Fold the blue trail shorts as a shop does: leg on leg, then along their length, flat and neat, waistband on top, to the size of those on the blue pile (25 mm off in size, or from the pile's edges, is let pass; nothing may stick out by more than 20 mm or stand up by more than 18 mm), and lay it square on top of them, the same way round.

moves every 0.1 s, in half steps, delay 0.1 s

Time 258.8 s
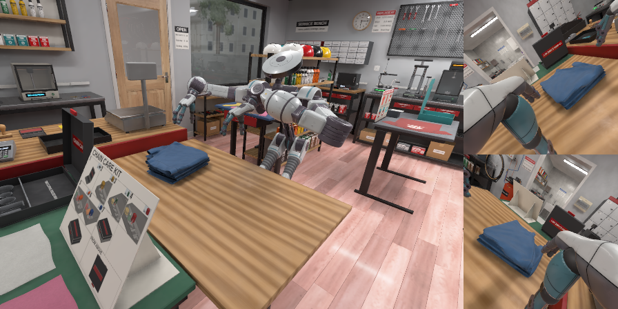C523 R435599599490598482454479414119t521486652i530629654m506630654e445569746 L508596550484598486572521566119t522514652i530371654m506370654e620575501

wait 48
R500500498t500505501i500499500m500499500 L496500499t500495501i500501500m500501500
R499500496502500500500t500510502i500495501m500496500 L491500498502500498500t500491502i500505501m500504500
R499500494t500512501i500493500m500493500 L483500497t500488501i500507500m500508500
R498502490502500500500t500512501i500494499m500490500 L477500497t500488500i500506499m500510500e484490501
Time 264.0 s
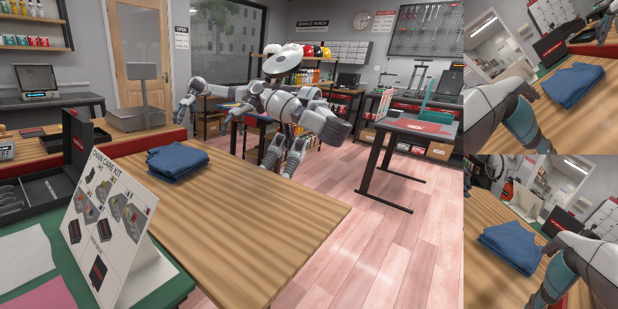C523 R435599599490598482454480414115t521491653i530623655m506629654e444569746 L507596550485598486573520566115t522509653i530376655m506371654e619575501

R498502488504498499500t500511500i500495498m500489500 L471502498502498500500t500489500i500506499m500511500e476494503
R499502486504498497500t500511500i500494499m500489500 L467504497504496497500t499490500i500507499m500511500
R498504482504500497500t500511500i500492500m500489500 L460508494504496497500t500490500i500508500m500511500
R496508480504500497500t500511500i500490500m500489500 L458510492504496497500t500489500i500510500m500511500
